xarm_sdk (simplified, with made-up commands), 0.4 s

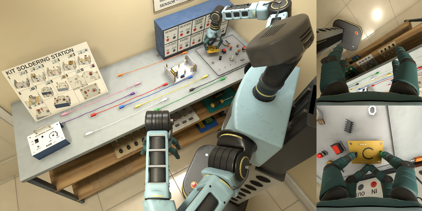R 368 -560 55, 1 -1 -100, 82 58 0, 55, tips 19 -37 131, 19 34 131, -19 5 132, -19 -5 132. L 298 243 216, 0 1 -100, 94 35 1, 112, tips 19 66 131, 19 -66 131, -19 -66 131, -19 66 131. Base. Camera 137 479 963, 29 -46 -84, -88 -47 -5
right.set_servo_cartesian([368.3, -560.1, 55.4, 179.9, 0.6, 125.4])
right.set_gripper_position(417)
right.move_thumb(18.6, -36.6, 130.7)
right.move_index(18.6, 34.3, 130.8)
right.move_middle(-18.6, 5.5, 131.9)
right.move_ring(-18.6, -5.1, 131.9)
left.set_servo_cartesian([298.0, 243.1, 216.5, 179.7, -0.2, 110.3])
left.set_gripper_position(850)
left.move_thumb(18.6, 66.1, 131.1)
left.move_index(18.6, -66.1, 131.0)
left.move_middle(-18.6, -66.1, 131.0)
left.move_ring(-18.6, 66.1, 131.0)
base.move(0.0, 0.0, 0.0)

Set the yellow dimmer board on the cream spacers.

right.set_servo_cartesian([385.8, -513.2, 113.3, 180.1, 0.1, 148.2])
right.set_gripper_position(304)
right.move_thumb(18.6, -25.9, 129.7)
right.move_index(18.6, 17.3, 127.8)
right.move_middle(-18.6, -13.4, 122.2)
right.move_ring(-18.6, 13.8, 122.2)
left.set_servo_cartesian([297.9, 243.5, 216.4, 179.7, -0.1, 110.3])
